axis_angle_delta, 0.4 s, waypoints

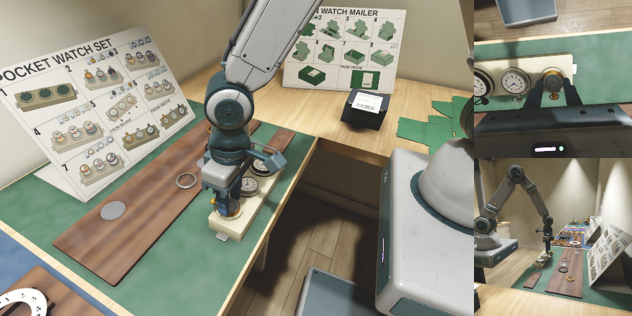R 455 142 58, 0 0 -100, 7 100 0, 36. Base. Camera 300 467 468, 31 -71 -64, -91 -41 2

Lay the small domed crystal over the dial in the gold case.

position: 0.0 0.0 -0.2; rotation: 0.58 -0.78 0.25 0.1; gripper: 5.1
base: 0.0 0.0 0.0
